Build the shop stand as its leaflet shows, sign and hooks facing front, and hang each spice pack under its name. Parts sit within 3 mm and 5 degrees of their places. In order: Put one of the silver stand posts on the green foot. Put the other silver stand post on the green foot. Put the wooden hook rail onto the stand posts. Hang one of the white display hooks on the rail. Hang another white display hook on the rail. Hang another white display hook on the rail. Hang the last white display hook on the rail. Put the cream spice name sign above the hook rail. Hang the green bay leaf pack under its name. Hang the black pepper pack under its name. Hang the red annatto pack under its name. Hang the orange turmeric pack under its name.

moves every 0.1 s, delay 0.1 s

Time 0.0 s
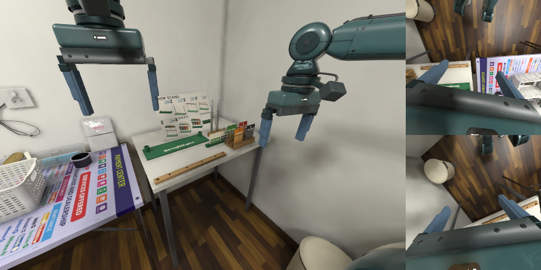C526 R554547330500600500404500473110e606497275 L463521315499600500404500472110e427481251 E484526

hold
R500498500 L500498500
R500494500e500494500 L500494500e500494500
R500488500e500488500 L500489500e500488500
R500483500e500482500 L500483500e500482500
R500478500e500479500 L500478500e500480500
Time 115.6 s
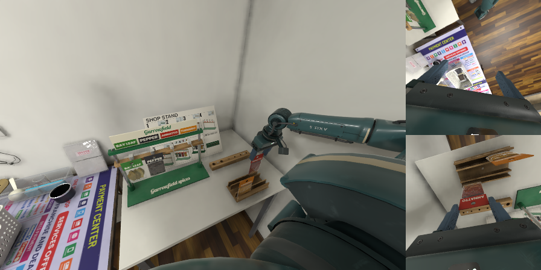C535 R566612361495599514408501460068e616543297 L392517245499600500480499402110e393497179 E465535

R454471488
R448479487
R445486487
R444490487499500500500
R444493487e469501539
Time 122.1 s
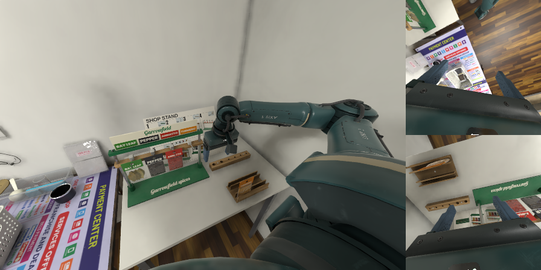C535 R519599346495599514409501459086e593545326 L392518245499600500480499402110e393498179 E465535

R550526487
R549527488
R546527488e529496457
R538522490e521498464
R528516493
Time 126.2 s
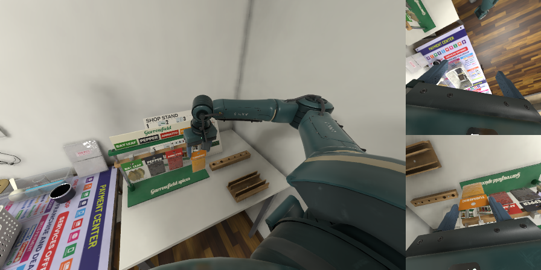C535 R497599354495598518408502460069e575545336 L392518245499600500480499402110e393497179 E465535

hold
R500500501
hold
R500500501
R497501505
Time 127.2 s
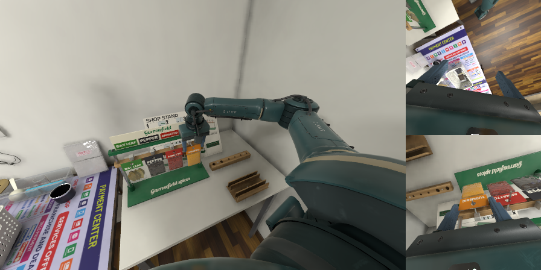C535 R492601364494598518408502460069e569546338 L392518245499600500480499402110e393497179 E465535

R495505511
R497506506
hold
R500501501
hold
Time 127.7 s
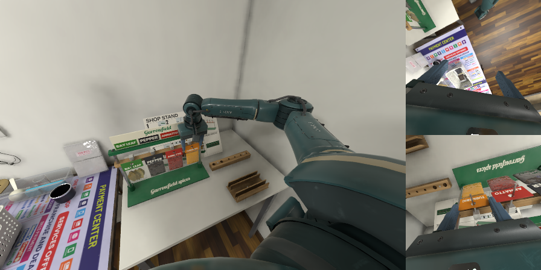C535 R491603368494598518408502460069e567547339 L392518245499600500480499402110e393497179 E465535

hold
R500500500500500500507
hold
hold
hold
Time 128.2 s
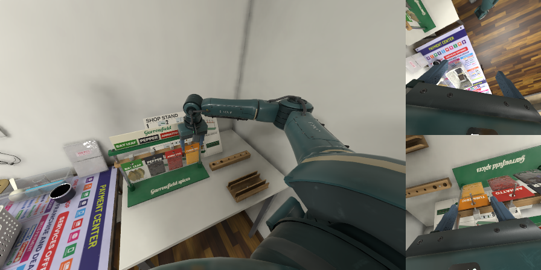C535 R491603368494598518408502460076e567547339 L392518245499600500480499402110e393497179 E465535

hold
hold
hold
R500491500
R501483498500500500534e500489501
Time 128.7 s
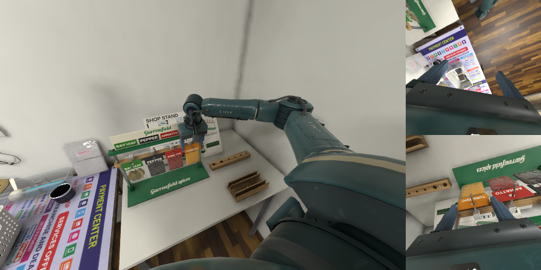C535 R491603368494598518408502460076e567547339 L392518245499600500480499402110e393497179 E465535

R505482490e506489499
R510489479
R516493467
R520494457
R522495452499500499500
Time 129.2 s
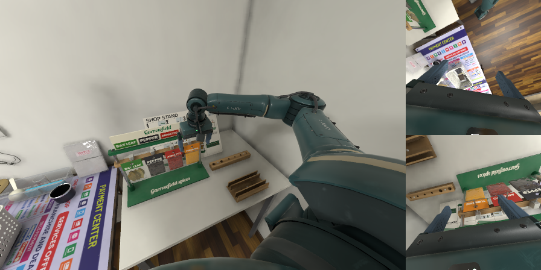C535 R495596358494598518408502460110e572544337 L392517245499600500480499402110e393497179 E465535

R521496452
R518498460
R513499471
R507500484
hold
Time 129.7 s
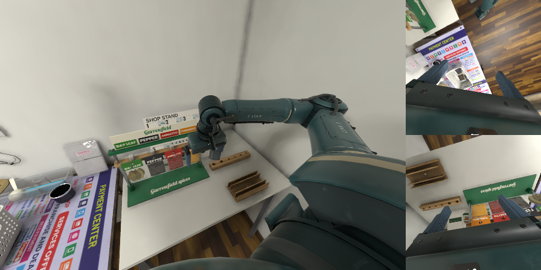C535 R504594338494598518408502460110e582544333 L392517245499600500480499402110e393497179 E465535

hold
hold
R500500500
hold
hold
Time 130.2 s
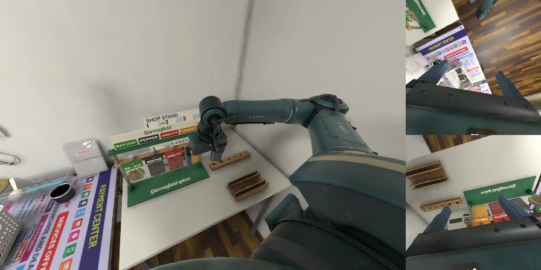C535 R504594338495598518408502460110e582544333 L392517245499600500480499402110e393497179 E465535

hold
hold
hold
hold
hold
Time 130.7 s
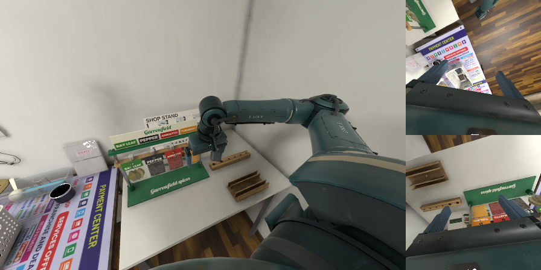C535 R504594338495598517408502460110e582544333 L392517245499600500480499402110e393497179 E465535

done
